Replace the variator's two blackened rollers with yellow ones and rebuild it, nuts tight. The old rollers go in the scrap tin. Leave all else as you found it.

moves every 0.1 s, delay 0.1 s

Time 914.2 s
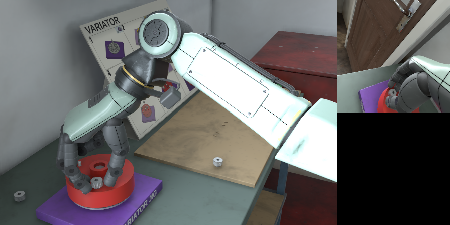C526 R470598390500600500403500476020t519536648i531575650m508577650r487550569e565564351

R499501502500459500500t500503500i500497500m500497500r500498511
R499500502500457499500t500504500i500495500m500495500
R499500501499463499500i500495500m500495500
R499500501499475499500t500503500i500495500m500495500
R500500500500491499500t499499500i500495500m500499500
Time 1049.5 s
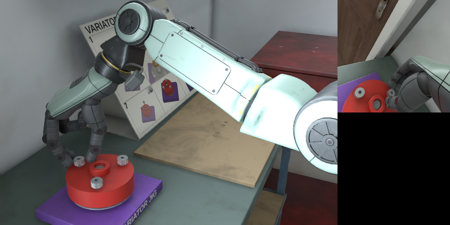C526 R459597407500600501401500488021t519535649i531576650m508576650r486549577e553557362

R500499500499460500500t500506500
R500500501499468500500i500496500m500496500
R500503501499478500500t500505500i500496500m500495500
R501503500499488499500t500500499i500501500m500498500
Rt501507498i500498499m500498499
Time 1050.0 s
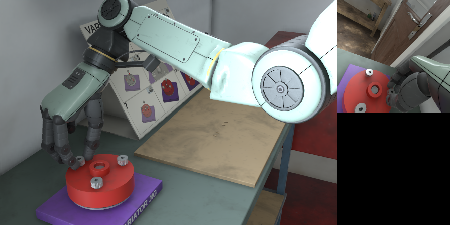C526 R459598408499600501426500433013t519540649i531572650m508572650r486549579e542546375

Rt501514495i499495498m500496497r500500497
Rt502520493i498491497m499492496
Rt502519494r500500496
R500500499500506500500r500500497
R500500499500514500500t502517495i499491497r500500497
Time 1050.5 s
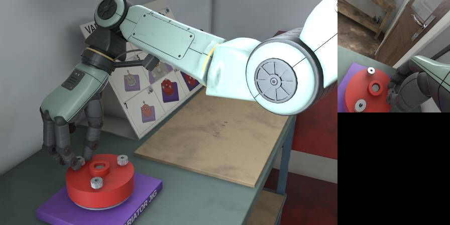C526 R459598408500600500428500430010t519542648i530572649m508571649r486549576e541545376

R500500499500524500500r500500497
R500501499500533500500r500501497
R500501499500537500500
R500500498501537501500r500501497
R500501498501536501500
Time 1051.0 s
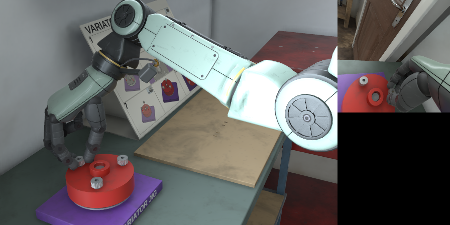C526 R460598408501600499404500473009t519542648i531571649m507571649r486550572e551555366

R500501499500534500500r500501497
R499500499500533500500
R499500499501532500500
R499500499501532500500r500501499
R499501499501532500500
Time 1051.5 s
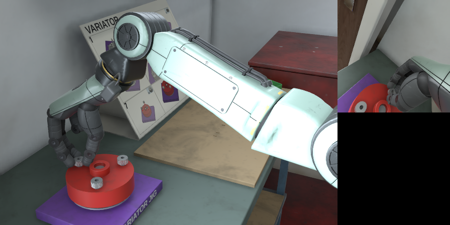C526 R460598407500600499407500537009t518542648i531571649m507571649r486551568e558561354

R499501499501531500500
R499500499500531500500
R499500499500532499500
R499501499501533499500
R499501499501534499500
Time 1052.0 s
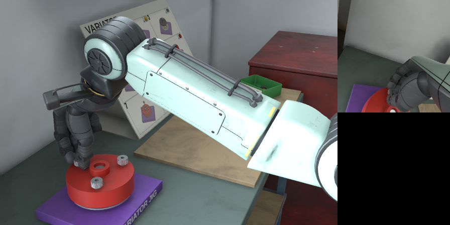C526 R459598407500600499445500583009t518543648i531571649m507571649r486552567e555561349

R499500500500536499500
R499500500500537499500
R499500500500533499500t503509497i499495498m500495498
R499500500500524499500t501501500i500499500m500499500
R500499500t501499500i500501500m500500499
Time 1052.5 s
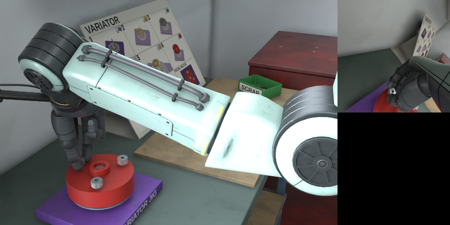C526 R459598407500600500507500600009t517543648i531571649m507572649r486552567e541555349

R501497501500495500500i500502500m500501500
R501496501500481500500t502500500i500502500
R501497501500469500500t501500500i500502500m500501500
R501498501500464500500t501498500i500503500m500503500
R500500500500464500500t500498499i500502500
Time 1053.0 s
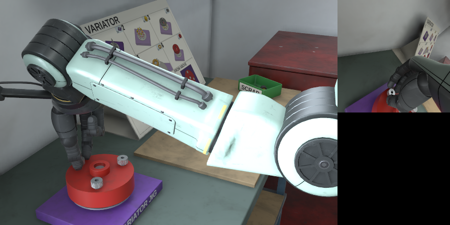C526 R459597407500600500490500599014t518540649i532573649m507573650r486552567e545557349

R500500500500465501500i499500500m500501500
R500500500500466501500t500498500i499500500r500498505
R501500501500467501500t501498500i500501500m501500500r500499506
R501500501500467501500t501498501i500501501r500499506
R500500500499468501500r500499506
